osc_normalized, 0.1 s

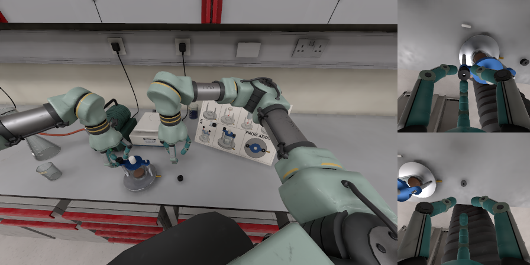R 429 -91 179, 0 0 -100, -81 -59 0, 34, tips 0 -25 147, 22 12 147, -22 12 147. L 534 119 137, 0 0 -100, 20 -98 0, 29, tips 0 24 146, 19 -11 146, -19 -11 145. Base. Head -24 40. Camera 105 -35 552, 70 -31 -65, -41 -91 0

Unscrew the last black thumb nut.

[0.000, 0.000, 0.000, 0.000, 0.000, 0.000, 0.52, 0.000, 0.000, 0.000, 0.000, 0.000, 0.000, 0.000, 0.000, 0.000, -0.006, 0.001, -0.002, 0.000, 0.000, -0.352, 0.53, 0.000, 0.000, 0.000, 0.013, -0.003, 0.000, 0.000, 0.000, 0.000, 0.000, 0.000, 0.000, 0.000, 0.000]
